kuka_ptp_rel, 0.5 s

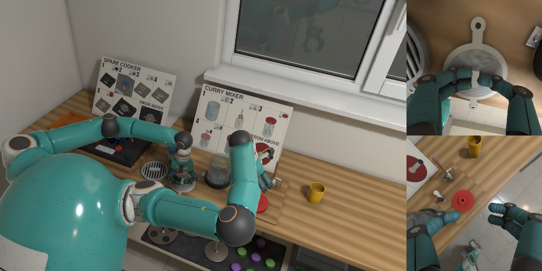R joints 99 138 -60 128 -86 76 -22, 381 -521 200, 33 -33 -88, -71 -70 0, 45, tips 0 -32 130, 12 31 131, -12 30 131. L joints 118 4 -73 66 -98 90 10, 433 -202 -3, 0 1 -100, 23 -97 0, 7, tips 0 13 129, 12 -10 130, -12 -10 130. Torso joints 336. Base. Camera -462 -585 1043, 74 25 -63, 36 -93 6

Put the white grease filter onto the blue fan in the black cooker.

R: PTP_REL {A1 0.00, A2 -0.03, A3 0.11, A4 0.07, A5 0.00, A6 0.10, A7 0.10}
R: GRIP(45.1)
L: PTP_REL {A1 3.34, A2 6.84, A3 3.64, A4 11.62, A5 0.17, A6 0.26, A7 -0.03}
L: GRIP(0.0)
